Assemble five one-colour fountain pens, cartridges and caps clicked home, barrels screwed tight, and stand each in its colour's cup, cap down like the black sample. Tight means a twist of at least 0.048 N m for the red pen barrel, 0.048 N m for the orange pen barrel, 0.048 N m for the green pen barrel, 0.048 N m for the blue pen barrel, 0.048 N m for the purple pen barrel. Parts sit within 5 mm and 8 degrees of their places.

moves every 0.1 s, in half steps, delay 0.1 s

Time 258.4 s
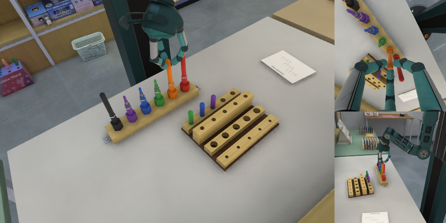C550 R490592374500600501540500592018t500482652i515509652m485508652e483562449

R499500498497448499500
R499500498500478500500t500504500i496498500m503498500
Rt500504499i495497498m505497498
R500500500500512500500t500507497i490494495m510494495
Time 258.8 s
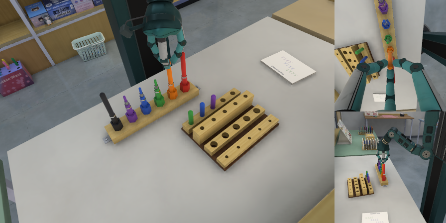C550 R490592374500600500507500600013t500485653i513507653m487507653e483562450

R501502502500548500500t500509496i489493494m512493494
R501500502500580500500t500507496i491495495m509495495
R500500500500596500500t500505497i493496496m507496496
R501500497500598500500t500504498i494496497m506496497
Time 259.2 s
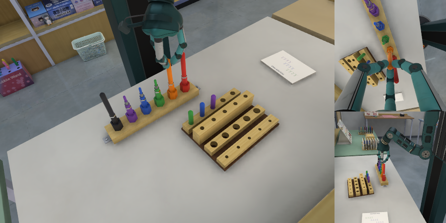C550 R490592374500600500546500589010t500487652i511507652m489507652e483562446

R501500497500598500500
R502500499500588500500t500503499i496497498m505497498
R500498500501554502500t500501499i499499499m501499499
R500498500501522502500t500499500i501500500m499500500
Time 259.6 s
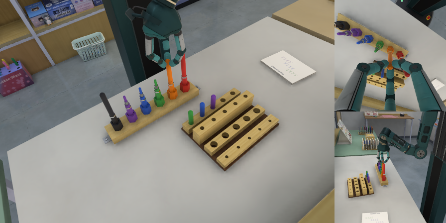C550 R490592374500600499591500542011t500486652i511507652m488507652e486562438

R500500500t500499500i501501500m499501500
Rt500498500i502501500m498501500
Rt500497500i502501500m498501500
Ri502501500m498501500
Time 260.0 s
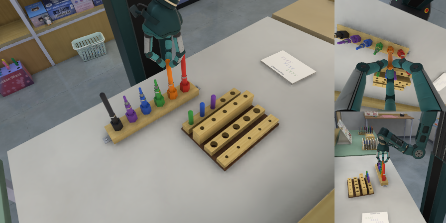C550 R490592374500600500593501538015t500484652i513508652m486508652e486562437

Rt500498500i502501500m498501500
R500500500500478500500i502501500m498501500
R500500500500440500500t500499500i502501500
R500500500500412500500
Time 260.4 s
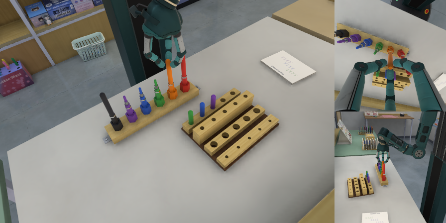C550 R490592374500600500588500548020t500482652i516509652m484509652e485562440

R499500503500402500500
R499500503499402498500
R500500500499402498500
R501498497499424498500t500505500i496498500m504498500
